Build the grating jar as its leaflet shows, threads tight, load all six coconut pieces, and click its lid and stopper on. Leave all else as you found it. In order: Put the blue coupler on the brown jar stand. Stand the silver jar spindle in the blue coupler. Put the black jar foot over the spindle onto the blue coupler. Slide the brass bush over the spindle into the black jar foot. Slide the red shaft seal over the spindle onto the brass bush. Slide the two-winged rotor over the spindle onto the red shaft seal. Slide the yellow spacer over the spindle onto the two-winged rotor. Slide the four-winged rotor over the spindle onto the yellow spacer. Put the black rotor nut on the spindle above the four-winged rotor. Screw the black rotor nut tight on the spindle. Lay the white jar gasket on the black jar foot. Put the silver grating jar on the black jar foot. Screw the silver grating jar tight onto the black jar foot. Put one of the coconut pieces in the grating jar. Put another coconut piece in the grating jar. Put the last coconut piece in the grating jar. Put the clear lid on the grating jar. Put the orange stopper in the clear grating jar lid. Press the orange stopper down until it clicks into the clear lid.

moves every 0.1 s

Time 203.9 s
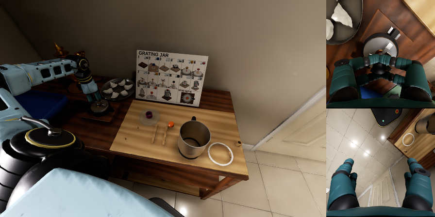C549 R607535258500600500453500588112t519434631i519566631m481566631r481434631e611517191 L411628379500600500542500409000t519503608i519492610m481498608r481504609e398549307 E533549

L500500499500507500500m500505495r500492494
L500499499500519500500
L500500499500530500500m500506495
L500500499500536500500i500511492r500491493
L500500499500532500500
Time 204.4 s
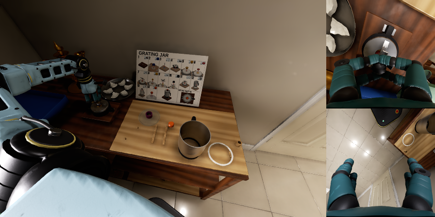C549 R607535258500600500452500588112t519434631i519566631m481566631r481434631e611517191 L411628379500600500518500402000t519503608i519492610m481497608r481506610e398549307 E533549

L500499499500521500500t500496497
L500499499500504500500
L501499499500484500500m500507494r500488491
L501499499500469500500
L500499499500460500500i500511491
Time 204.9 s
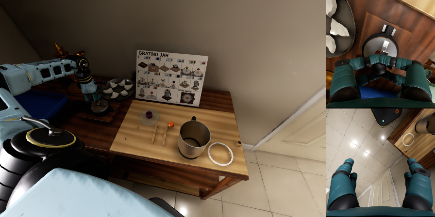C549 R607535258500600500453500588112t519434631i519566631m481566631r481434631e611517191 L411628379500600500522500402000t519504608i519493610m481496608r481506611e398549307 E533549

L500499499500464500500t500494496i500511491m500509493r500488490
L500500499500476500500i500512491r500488490
hold
Li500511491
hold
